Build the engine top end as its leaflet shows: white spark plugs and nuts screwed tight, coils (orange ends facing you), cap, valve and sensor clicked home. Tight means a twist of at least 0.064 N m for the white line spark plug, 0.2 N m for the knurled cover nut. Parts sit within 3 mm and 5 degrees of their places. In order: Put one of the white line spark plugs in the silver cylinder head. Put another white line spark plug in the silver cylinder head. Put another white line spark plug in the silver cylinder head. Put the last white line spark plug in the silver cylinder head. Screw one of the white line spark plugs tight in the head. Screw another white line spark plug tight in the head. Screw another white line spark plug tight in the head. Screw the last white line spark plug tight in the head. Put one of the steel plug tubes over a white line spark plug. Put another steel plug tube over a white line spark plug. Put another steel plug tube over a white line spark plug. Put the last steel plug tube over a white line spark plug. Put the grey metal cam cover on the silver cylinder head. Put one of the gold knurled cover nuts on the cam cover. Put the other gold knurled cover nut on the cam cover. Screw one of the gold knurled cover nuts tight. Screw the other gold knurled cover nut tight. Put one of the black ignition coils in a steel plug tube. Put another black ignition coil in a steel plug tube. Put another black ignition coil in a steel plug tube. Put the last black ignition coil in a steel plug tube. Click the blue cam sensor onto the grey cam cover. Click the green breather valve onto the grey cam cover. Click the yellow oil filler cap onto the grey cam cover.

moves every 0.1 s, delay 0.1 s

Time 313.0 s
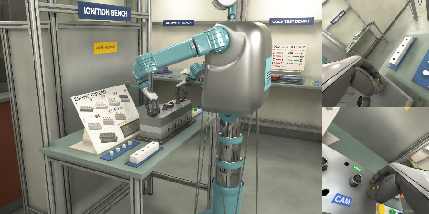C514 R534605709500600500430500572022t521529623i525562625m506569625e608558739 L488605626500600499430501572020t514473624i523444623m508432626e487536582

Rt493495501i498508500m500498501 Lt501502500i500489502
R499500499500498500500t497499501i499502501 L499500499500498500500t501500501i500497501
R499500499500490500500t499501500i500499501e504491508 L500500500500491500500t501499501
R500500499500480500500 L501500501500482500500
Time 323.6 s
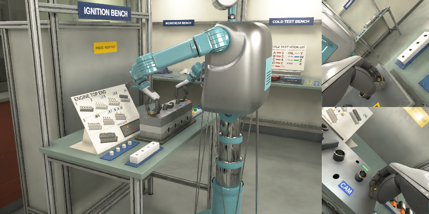C514 R533605707500600499410500544014t512531623i524555624m506564625e612552744 L490605629500600500413500550016t523470624i524437625m505442624e487537580

R501500505501509499500 L499500496499508500500t487475490
R502500506500512499500 L499500495498509500500
R503499507501512499500t508524491 L498499494499509501500
R503500507501508499500 L497499494499506501500
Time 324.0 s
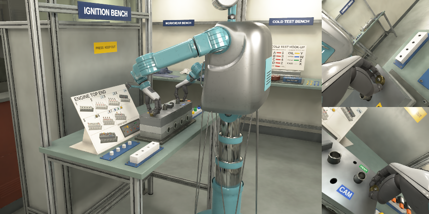C514 R533605707499600499416500554013t510531623i523554624m506565625e611554742 L490605629501600501419500558014t512469623i524437626m505443624e487537581

hold
Lt512482494i498513496m500507496
R503500507 Lt515481494i497515495m500510495
Rt510524491i498494498m499481492 L496500495499501501500
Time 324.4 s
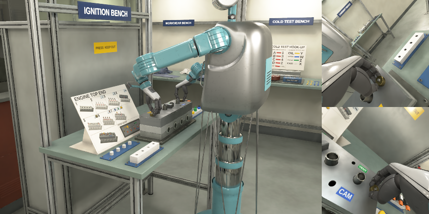C514 R533605707499600499418500557013t511531623i523554624m506565626e610555741 L491605628501600501421500561006t504462621i524438625m505444623e487537582

Rt507524491i498491496m499484493 L495500495499504501500
L494500494499507501500
L493500494499508501500
L493500493499508501500t512480493m500508496
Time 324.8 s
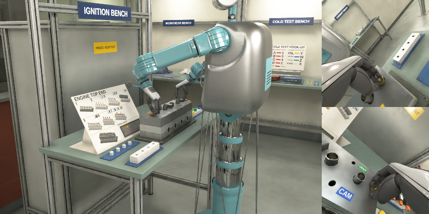C514 R533605707499600499418500557013t511531623i524553624m506565626e610555741 L491605628501600501426500567007t505463621i523438626m506445624e487536582

L493500493498505501500
hold
hold
Rt505518494i498494497m499487495 L492500493499500502500t509484495i499512496m500506497
Rt502506499i499498500m500495499 Lt503494499i500504499m500502499
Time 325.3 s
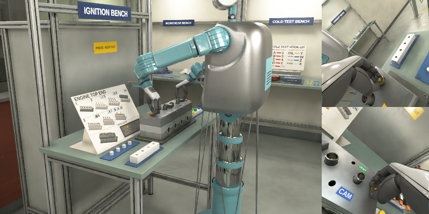C514 R533605707499600499418500557013t511531623i524553624m506565626e610555741 L491605628502600501430501571007t506464622i523438626m506446624e487536583

Rt500499500i500501500m500501500 Lt500501500i500499500m500499500
Rt500499500i500501500m500501500 Lt500501500i500499500m500499500
Rt500498500i500501499m500502500 Lt502501500i500498500m500499500
Ri499500499m500502500 Lt503501500i500498500m500499499
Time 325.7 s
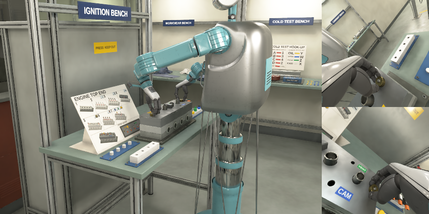C514 R533605708499600499419500558019t511529624i525558625m507567626e610555741 L490605628501600501430500572012t503466622i523436626m506442625e487536583

Rt500496500i500504499m500505500 Lt505505500i499494499m500494499
Rt502495500i498509499m500503499 Lt510509502i500494500m501489500
Rt503495500i498511500m500501499 Lt512509502i500496500m501489500
R501500500500500500500t503499501i498509501 Lt514507502i501499500m501491500
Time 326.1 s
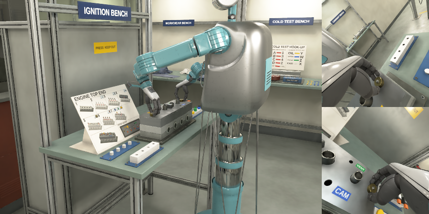C514 R533605709500600500419500559027t512525624i525563624m507571626e611554742 L489605627500600500430500572025t506473622i523431625m506435624e487536583

R500500499500497500500i499503501m500499500 L500500500500498500500t506502501m500498501
R500500499500483500500 L501500501500487500500t500499501m500502501
R499500499500468500500t501501500i500498500 L501500501500475500500
R500500499500461500500 L501500500500469500500t498498500
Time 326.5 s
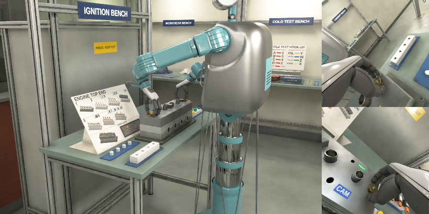C514 R533605709500600500414500550032t514524625i523571625m507570625e612553743 L489605627500600500425500566033t517478624i524430625m506429625e487536582

R500500498500462500500e511472515 L501500500500469500500e500501482
R500499498499476501500 L501500502500469500500
R500499500499491501500 L501500504500471500500
R500500500 L501500503500482500500
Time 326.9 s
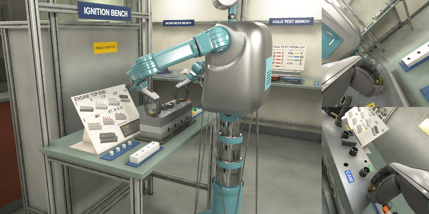C514 R533605708500600500400500504030t515524624i524569625m507570625e617543748 L490605627500600500403500526031t515476625i524430625m506431625e487537574

hold
L500500500501499500500
hold
L500500500500500500500
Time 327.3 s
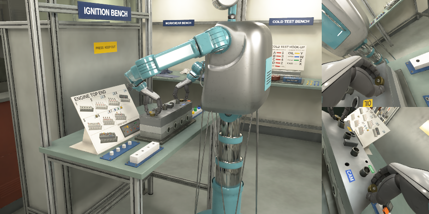C514 R533605708500600500400500503030t515524624i524569625m507570625e617542749 L490605628500600500400500510030t515476624i524430625m506431625e487538571

Rt500503500i500498500m500497500 Lt500497500i500503500m500503500
Rt500505500i500496500m500495500 Lt500495500i500505500m500505500
Ri500496500m500495500 Lt500495500i500505500m500505500
Rt500499500i500496500m500495500 Lt500495500i500505500m500505500
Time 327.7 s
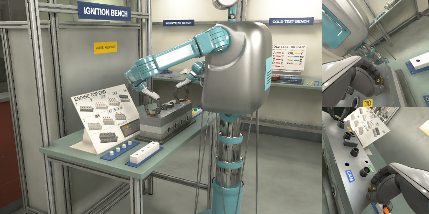C514 R533605708500600500400500503026t515526624i524568625m507567625e617542749 L490605628500600500400500509026t515474625i524433625m506433625e487538571

Rt500499500i500496500m500498500 Lt500501500i500505500m500505500
Ri500496500m500500499 Li500501500m500506500
Ri500496500 Lt500492498i499504499m500503499
Ri500496500 Lt501479494i498509497m499507496
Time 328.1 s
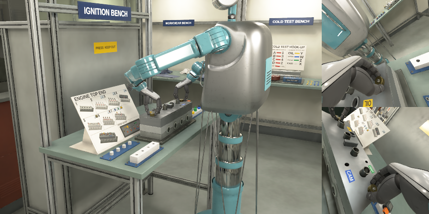C514 R533605708500600500400500503024t515525625i524563625m507565626e617542749 L490605628500600500400500510022t515474625i524436626m506438626e487538571

Rt500507498i500498499m500497499 Lt503470489i498513495m499511494
Rt501517496i499494498m499493498 Lt502477492i498511496m500509495
Rt501516496 Lt502477493m500509496
Rt501517495i499493497m499492497 Lt502477492i498512496
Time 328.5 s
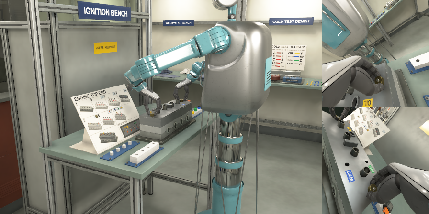C514 R533605708500600500400500503020t515527624i524561625m507564625e617542749 L490605628500600500400500510018t515470624i524437625m506439625e487538571

Rt501519494i498492497m500491497 Lm500510496
Rt502521493i498492497m500490496 Lt502476491i498513496m500510495
Rt502523492i498491497m500489496 Lt502473490i498514496m500512495
R499500501500502500500t502527490i498489496m500487495 L501500500500502500500t503469487i497516494m499514493
R499500500500512500500t502528489i498488495m499486494 L501500499500512500500
R499500500500523499500 L501501499500524500500
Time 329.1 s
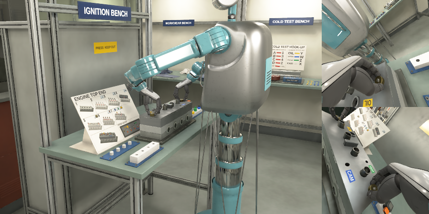C514 R533605708500600500400500504017t516529624i523559624m506564625e617543748 L490605628500600500401500510018t516470624i524437626m506439625e487538571

R499500501500528500500t502529489i498488496m499484494 L501501499499529500500m500513494
R500500502501528500500 L501500498499528500500e498495519
R500499503501518500500 L501500498499518500500t496470488i498517494m501511495
Ri498492497m500482492 L500500497499508500500
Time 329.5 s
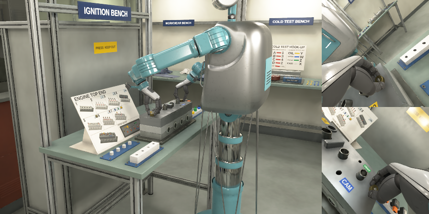C514 R533605707500600499408500539014t513531624i523556624m506564625e613551744 L490605629500600500411500545016t523470624i523436625m505441625e487537579

R501500504 Lt491470488m501509495
hold
R501500504501502499500 Lt490470488
R501500504501506499500 L499500495499504500500
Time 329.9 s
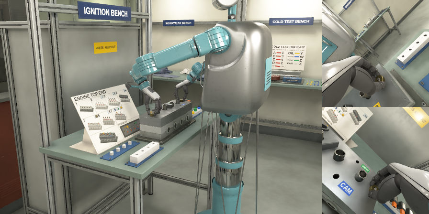C514 R533605707499600499410500544014t512531624i523556624m507564625e613552743 L490605629500600500414500550016t523470624i523436626m506442625e487537580

R502500505501510500500t508528489 L499500495499508500500t489469487
R502500506501512500500 L498500494499510500500
R503500507501511499500 L497500493499509500500t498471488m500508496
R503500507501508499500e497499500 L497500493499506501500
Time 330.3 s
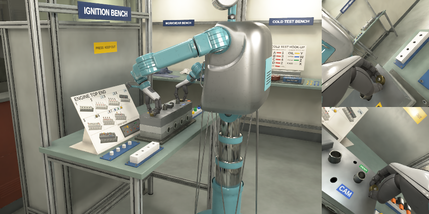C514 R533605707499600499415500553014t512531624i523556624m508565625e611554742 L490605629501600501418500557014t513469624i523436625m506443624e487537581

Lt510474490i498517495m499510495
Rt509528489i498490496m497481491
Lt512489496i498514495m499509495
Lt512488496i498515495m500511495
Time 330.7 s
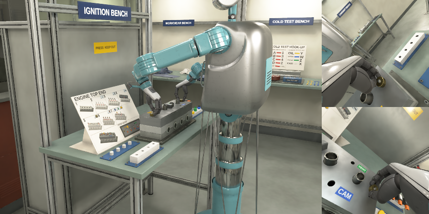C514 R533605708499600499418499558015t512531624i524557624m508565626e610554741 L491605628501600501421500561000t506450617i523442625m505445623e487537581

R503501506501506498500t510528489m498480490 L493500497499500501500i498515494
R504501507501510498500 Lt512488495i498516494m500513494
R505501507501512499500 Lt511487495i497517494m499515493
R505501508501512499500
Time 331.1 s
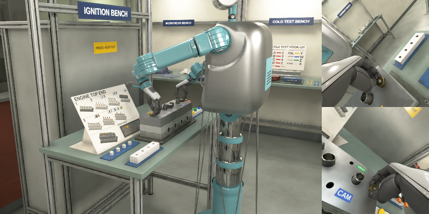C514 R533605708499600499422500563015t512531624i525557624m508565626e609556740 L491605628502600500421501562000t506449617i524442625m507443625e487537581

R505501507501509498500t511528489 Lt511486495
R505501507t506528488i497489495m497483493 Lt511486494i496518493m498516491
Lt511485493
Lt511485493i495518493m496517491
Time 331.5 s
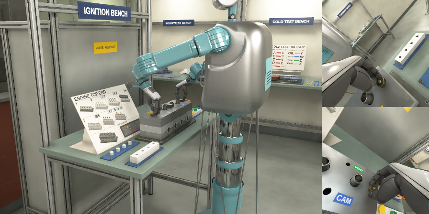C514 R533605708499600499428500570015t512531624i525557625m509566626e608557739 L491605628502600500421501562000t506448618i525442626m509444626e487537581

Rt505522493i497492497m498487495
Rt502507498i499497499m499495498
Rt500499500i500501500m501500500 Li496518492
Rt500498500m500501500
R503501505t499498500i499500499m500502500
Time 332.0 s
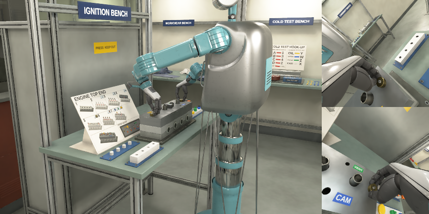C514 R534605709499600499429500570018t512530624i527560625m508567626e608557739 L491605628502600500421501562000t506448618i524443626m509444626e487537581

Rt499498500i498499499m500503500
Rt500495500i498503499m500505500
Rt502494500i498507499m499504499
Rt503496500i498507499m498501499
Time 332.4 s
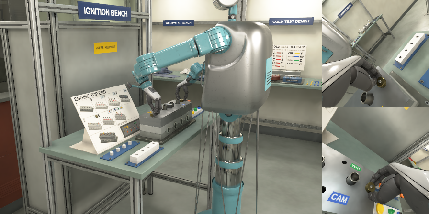C514 R535605710500600500430500571025t511527624i526564625m508570626e609557739 L492605628501600500421501562000t506448618i525443626m509444626e487537581

Ri498505500
Ri499501501
Rt501500501
hold
hold
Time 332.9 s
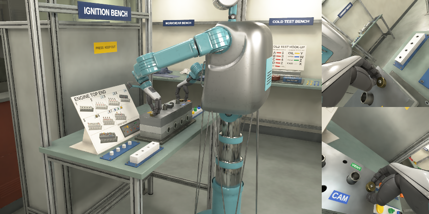C514 R535605710500600500430500571033t514523624i524571625m507571625e609557739 L492605628501600500421501562000t506448618i525443626m509444626e487537581

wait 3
R497500499
R496501499
hold
hold
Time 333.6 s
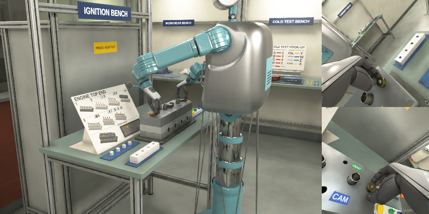C514 R534605710500600500430500571033t515523625i524570625m507571625e608557739 L492605628501600500421501562000t506448618i525443626m509444626e487537581

hold
L492495498
Rt501500499 L492488498
L492482498
L496484501t509487494i497512495
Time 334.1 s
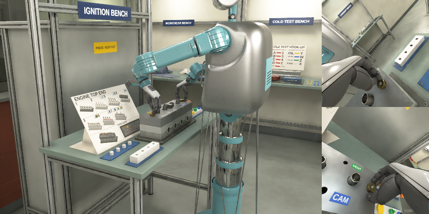C514 R534605709500600500430500571032t515523624i524570625m507571625e608557739 L490602627501600500421501561000t509447618i522454622m509443627e486536580

L499490501i499502499
Lt508485493i499502500m496519490
Rt500500501
R500500500
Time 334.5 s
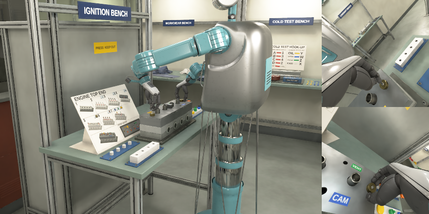C514 R534605710500600500430500571032t515523624i524570625m507571625e608557739 L490598627500600500421500562000t509447619i521458621m507442627e485533580

Lt509486493
Lt508496498i501495501m500512493
Lt506515504i503483504m501497497
Lt503529505i504471505m501489497
Lt504527505i503477503m501487499
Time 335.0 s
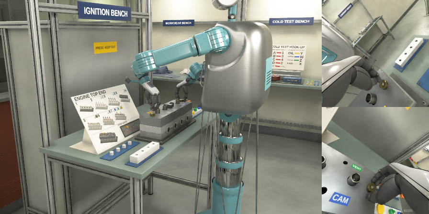C514 R534605710500600500430500571032t516523625i524570625m507571625e608557739 L490598627500600500421500562000t510449619i522453622m506442627e485533580

Rt499500499 Lt503520503i501486501
Lm500495501
Lm500498500
hold
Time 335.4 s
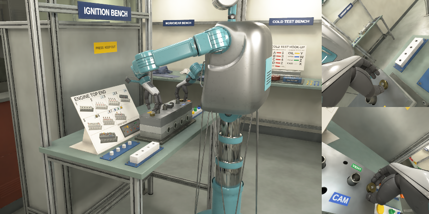C514 R534605710500600500430500571032t515524624i524570625m507571625e608557739 L490598627500600500421500562032t515477624i524430625m506430625e485533580

hold
Rt500500501 L500500500500499500500
L500500500500492500500
L500500500500485500500
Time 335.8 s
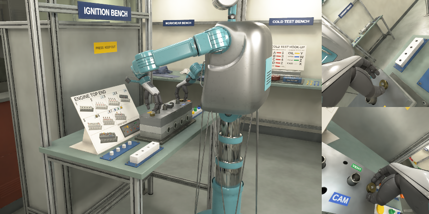C514 R534605710500600500430500571032t515523624i524570625m507571625e608557739 L490598627500600500420500560034t515478625i524429625m506429625e485533580

L500500500500482500500
L500500500500481500500
Rt501500500 L500499500500481500500
L500499501500481500500e499498487
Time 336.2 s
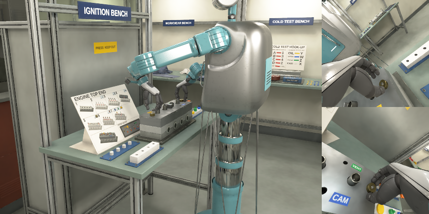C514 R534605710500600500430500571032t515523625i524570625m507571625e608557739 L490598627500600500407500537034t515478625i524429625m506429625e486535575

Rt501500499 L500500500500481500500
L500500500500482500500
L500500500501489500500
hold
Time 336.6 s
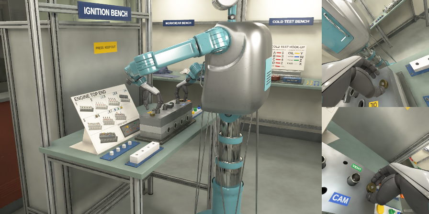C514 R534605710500600500430500571032t515524624i524570625m507571625e608558739 L490598627500600499401500511034t515478625i524429625m506429625e486534570

Rt500500501
hold
hold
L500507500
L501515500
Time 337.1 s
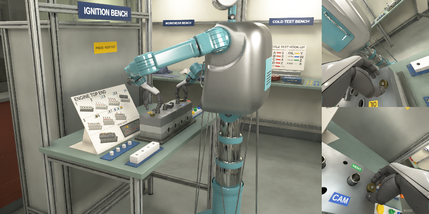C514 R534605710500600500430500571032t515524625i524570625m507571625e608558739 L490598627500600500400500510034t515478625i524429625m506429625e486535569

L501517500
L500514500
Rt500500499 L500508500
L500503500
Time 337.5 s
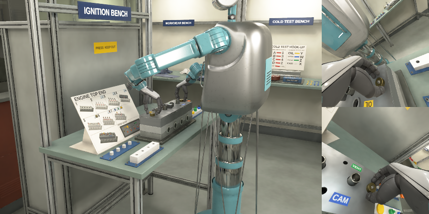C514 R534605710500600500430500571032t515524625i524570625m507571625e608558739 L490604627500600500401500510034t515478625i524429625m506429625e487537570

hold
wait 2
Rt500500501 Lt500497500i500501500m500501500
Lt500492498i499503499m500503499
Lt500497500i500501500m500501500
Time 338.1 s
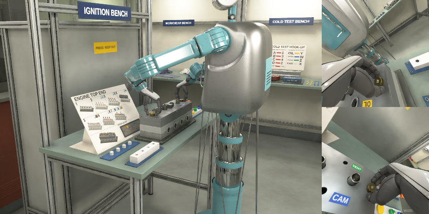C514 R534605710500600500430500571032t515523624i524570625m507571625e608558739 L490605627500600500401500510032t515477625i524430625m506429625e487538570

L500501502t500501500m500501500
L500501503
hold
Rt500499499 L500500501
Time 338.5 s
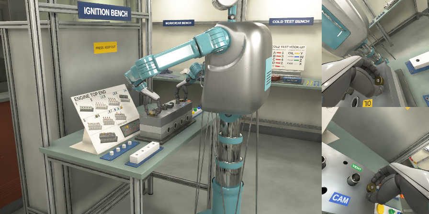C514 R534605710500600500430500571032t515524625i524570625m507571625e608558739 L490605628500600500401500510030t515476624i524430625m506431625e487538571

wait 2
Lt500495500i500505500m500504500
hold
Li500505500m500505500
Rt500501501 Lt500501500i500505500m500505500
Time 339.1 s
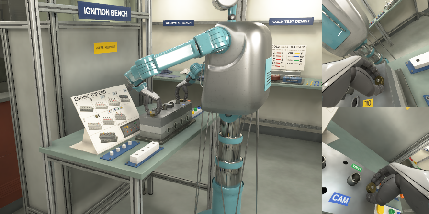C514 R534605710500600500430500571033t515523624i524570625m507571625e608558739 L490605628500600500401500510024t515473624i524434625m506434625e487538571

Li499500500
Lm500505500
Lm500505500
Lt500495499i500504499m500501499
Lt501487497i500508498m500504497
Lt501485496i499508498m500505497
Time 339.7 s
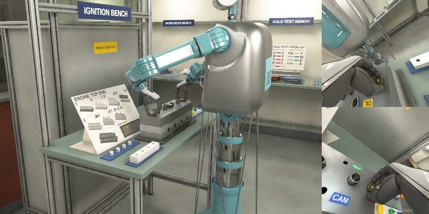C514 R534605710500600500430500571032t515523625i524570625m507571625e608558739 L490605628500600500401500510021t515473624i524436625m506439625e487538571

Rt499500499 Lt501484496i499509498m499507497
Lt502482495i498510497m499508497
Lt502481494i498511496m499509496
L500499499t502480494i498512497
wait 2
Rt501500501 Li498512496
hold
L500500499500501500500t502475491i497514495m500510496
L501499499500511500500t503473490i497515494m500511495
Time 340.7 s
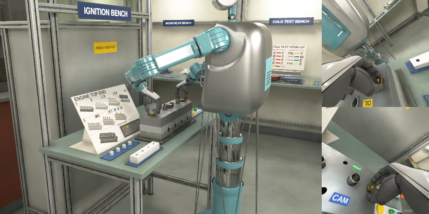C514 R534605710500600500430500571032t515523625i524570625m507571625e608558739 L490605628500600500400500510018t515471624i524437626m505440624e487538571

L501499499499522500500t503471489i497516494m500512495
L501499499499528500500
Rt500500499 L501499498500529500500t500471489m501510495e499495518
L500499497500519500500
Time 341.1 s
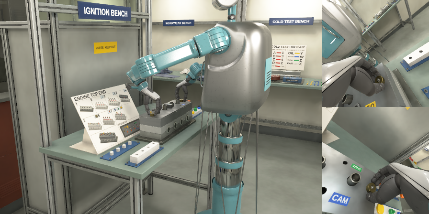C514 R534605710500600500430500571033t515523625i524570625m507571625e608558739 L490605629500600500406500535017t519471624i523437626m505443624e487538577

L499499497499508500500t496471488m500507496
hold
hold
L499499496500504500500
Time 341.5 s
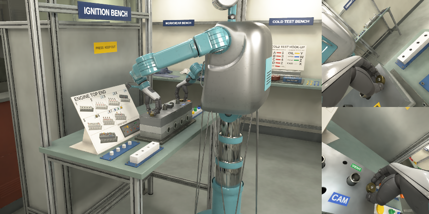C514 R534605710500600500430500571032t515523624i524570625m507571625e608557739 L490605629500600500414500550015t516470624i523437626m505444624e487537580

L499499495500508500500
L498499494499510500500t500473489i498518493m501506497
L498499494499509501500
L497499494499506501500
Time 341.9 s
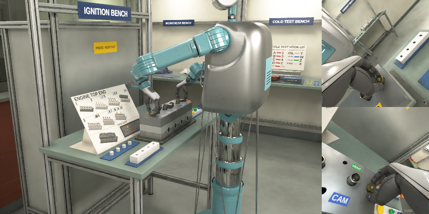C514 R534605710500600500430500571032t515523624i524570625m507571625e608557739 L490605629501600500418500557014t516470624i523437626m505445624e487537581

hold
Lt499473489m500504498
hold
hold
L496499493499504500500
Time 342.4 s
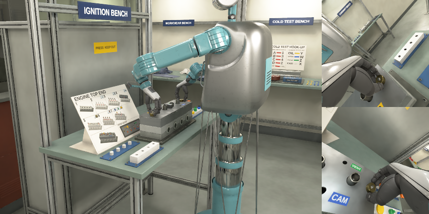C514 R534605710500600500430500571032t515523624i524570625m507571625e608557739 L490605629500600501421500561014t516469624i523436626m505445624e487537582

Ri500501500 L496499492499508500500
L495499492499510501500
L495499491499509501500t502473489i498517494m500507495
L495499491499506501500
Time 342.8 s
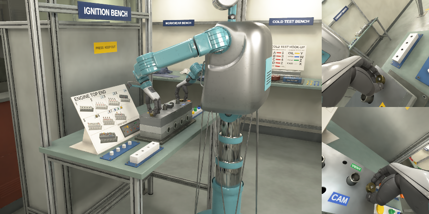C514 R534605710500600500430500571033t515523624i524571625m507571625e608557739 L491605629501600501427500568014t517470624i523436626m505446624e487536583

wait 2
Lt500486496i499509498m500503498
Lt499500500i500501500m500500501
Lt500501500i500499500m500499500
Lt500501500i500498500m500498500
Ri501500500 Lt500501500i500498500m500496500
Lt500502500i500497500m501495500
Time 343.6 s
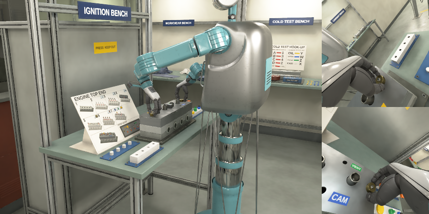C514 R534605710500600500430500571033t515523624i524571625m507571625e608557739 L491605628501600501430500571018t518473624i523434626m504446623e487536583

Lt499506500i500495500m501485501
Lt498506500i500496499m502483501
Ri499500500 Lt497504500m502486501
Lt498500500m501495501
